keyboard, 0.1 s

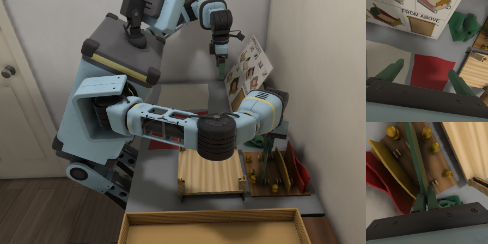R 260 692 774, 0 100 0, -93 0 36, 6. L 121 516 1090, -1 100 1, -1 1 -100, 110. Base. Camera 1527, -4 58 81, 100 7 0

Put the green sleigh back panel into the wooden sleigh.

R> r13 x6
